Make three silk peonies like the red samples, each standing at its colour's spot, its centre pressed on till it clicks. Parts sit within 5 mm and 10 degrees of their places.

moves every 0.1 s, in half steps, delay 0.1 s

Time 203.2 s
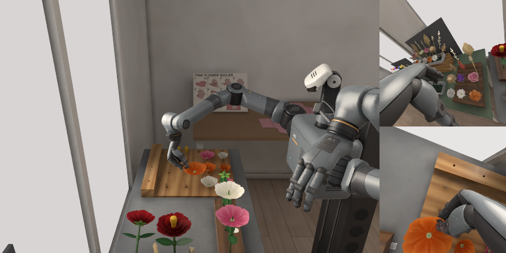C525 R497692558568568472437573525000t517539624i524553625m506553625r487541560e557625616 L568612399500600500580500560096t517513622i529394623m506393625r482393621e649626403

R565422458e526458515
R563424457497498496500e524458509
R566424456497498496500
R565428458496498498500
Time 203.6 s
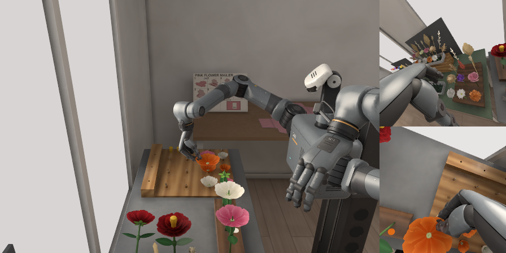C525 R511676549568567471437574523000t517539624i524553625m506553625r487541560e562616619 L568612399500600500580500560096t517513622i529394623m506393625r482393621e649626403

R561438461
R558448463498498499500
R549460468
R538472472
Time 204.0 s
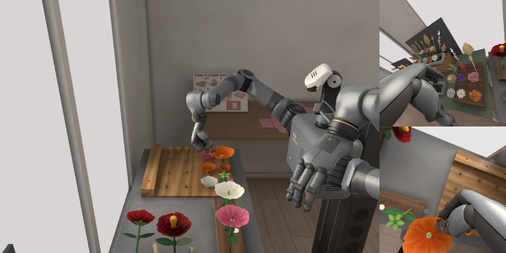C525 R524663540568567471437574522000t517539624i524553625m506553625r487541560e566611620 L568612399500600500580500560096t517513622i529394623m506393625r482393621e649626403

R527482482499500497500
R516490490
hold
hold
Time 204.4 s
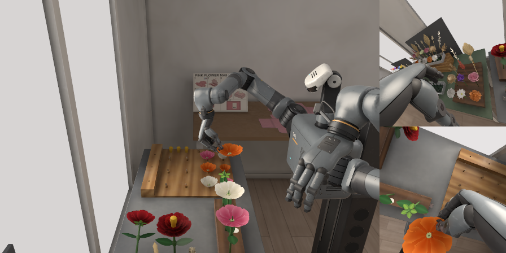C525 R529660537569566471437575521000t517539624i524553625m506553625r487541560e567610620 L568612399500600500580500560096t517513622i529394623m506393625r482393621e649626403

R500500500
hold
R499500497
R496502489
R491506478
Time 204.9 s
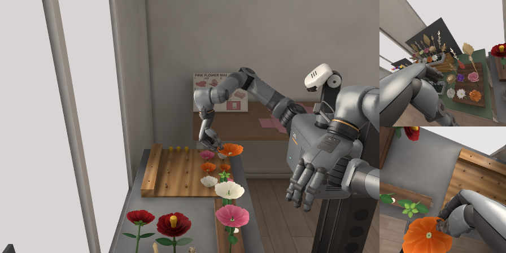C525 R529660536569566471437575521000t517539624i524553625m506553625r487541560e566610619 L568612399500600500580500560096t517513622i529394623m506393625r482393621e649626403

R482510463e477496469
R476512453
R475512446
R474512448
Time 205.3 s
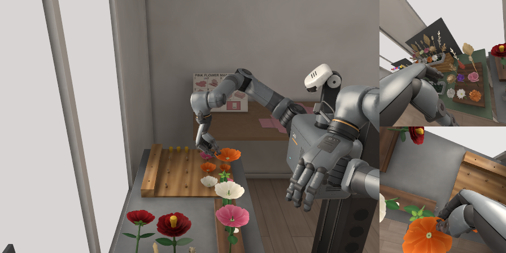C525 R525662528569566471437575521000t517539624i524553625m506553625r487541560e562610613 L568612399500600500580500560096t517513622i529394623m506393625r482393621e649626403

R478510454
R484510464
R493508479
R498508490
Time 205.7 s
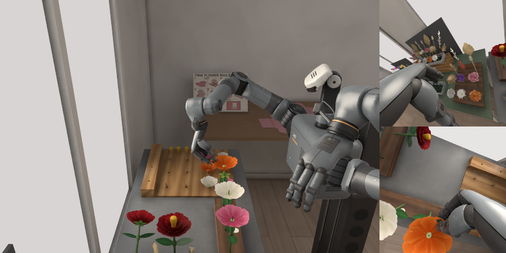C525 R521664518569566471437575521000t517539624i524553625m506553625r487541560e555612603 L568612399500600500580500560096t517513622i529394623m506393625r482393621e649626403

R504508497
R506510501
R504508502
R502506501
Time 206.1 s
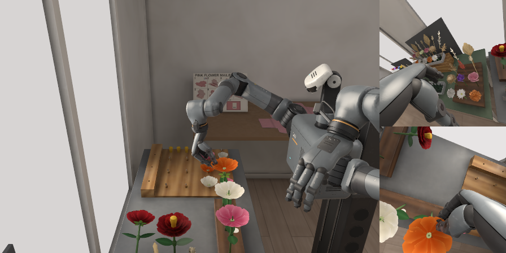C525 R522666518569566471437575521000t517539624i524553625m506553625r487541560e555612604 L568612399500600500580500560096t517513622i529394623m506393625r482393621e649626403

R504504502
R504504502
R504504502
R502506501
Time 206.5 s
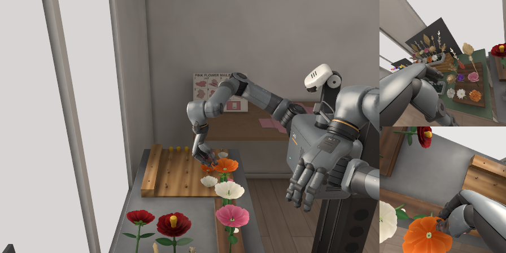C525 R522667518569566471437575521000t517539624i524553625m506553625r487541560e555612604 L568612399500600500580500560096t517513622i529394623m506393625r482393621e649626403

R502506501
R503506499
R500506500
R500506500
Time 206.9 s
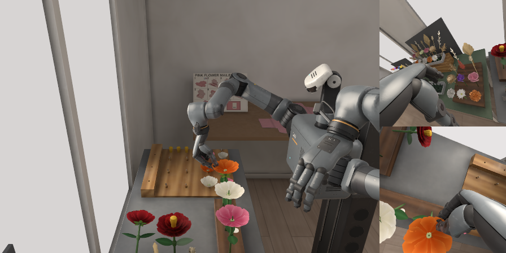C525 R523668518569566471437575521000t517539624i524553625m506553625r487541560e555613605 L568612399500600500580500560096t517513622i529394623m506393625r482393621e649626403

R500504500
hold
hold
R501506503
R503512504t500507497m500498499
